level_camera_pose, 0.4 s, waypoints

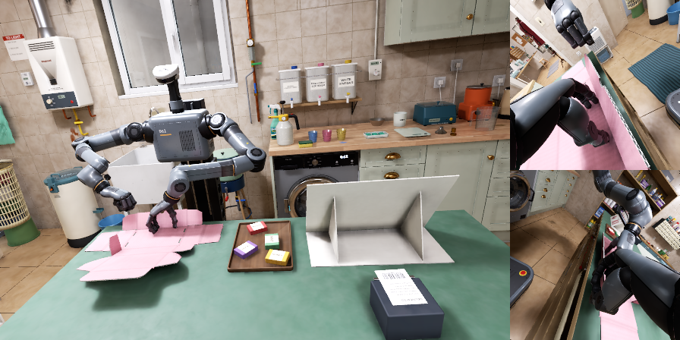R -622 551 1115, 13 99 -3, 97 -13 -20, 0, tips 17 39 107, 24 50 109, 6 44 69, -13 41 61. L -440 595 1033, 1 100 0, 100 -1 1, 60, tips 17 -8 124, 27 -84 125, 6 -85 124, -16 -86 121. Base. Camera 614, -4 35 94, 99 10 0
R345638529513599497597487480000t500500500i500500500m500500500r500500500 L390649508501600500600499501060t500500500i500500500m500500500r500500500 B500500500

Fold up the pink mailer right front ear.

R345643521513599497597487480000t501502500i500498499m500500501 L390651509504600501600496501064i501494500m500497501 B501500500
